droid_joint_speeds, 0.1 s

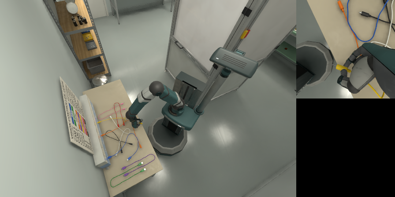R joints 39 30 121 39 -35, 311 -212 62, -70 13 -70, 71 2 -71, 2, tips 18 34 106, 19 57 108, 6 45 63. Torso joints 621. Base. Camera 675 146 1283, -43 -32 -84, -61 80 1

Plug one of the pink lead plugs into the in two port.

[0.00, -0.03, 0.05, -0.12, 0.13, 1.00, 0.000, 0.000, 0.000, 0.000, 0.000, 0.000, 0.000, 0.000, 0.000, 0.000, 0.000, 0.000, 0.00]
